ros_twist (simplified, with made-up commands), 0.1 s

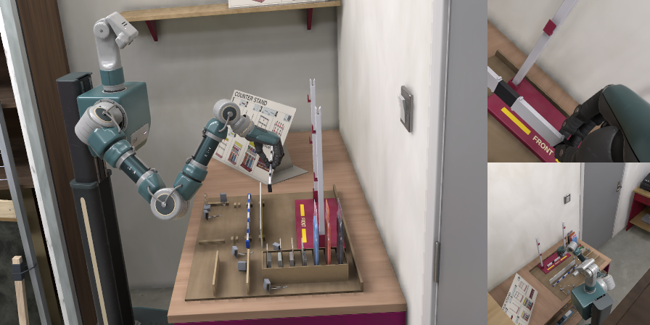R 582 -53 217, 8 5 -100, 90 42 10, 0, tips 15 40 124, 21 56 126, 4 54 125, -12 50 121, -28 52 109. Base. Camera 1059 -1730 903, -30 88 -36, 95 29 -8

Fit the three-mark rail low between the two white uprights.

twist: {linear: {x: 0.157, y: 0.014, z: 0.162}, angular: {x: 0.00, y: 0.00, z: 0.00}}
gripper: {position: 0.000}
thumb: {thumb_x: 0.000, thumb_y: 0.000, thumb_z: 0.000}
index: {index_x: 0.000, index_y: 0.000, index_z: 0.000}
middle: {middle_x: 0.000, middle_y: 0.000, middle_z: 0.000}
ring: {ring_x: 0.000, ring_y: 0.000, ring_z: 0.000}
little: {little_x: 0.000, little_y: 0.000, little_z: 0.000}
cmd_vel: {linear: {x: 0.000, y: 0.000}, angular: {z: 0.00}}
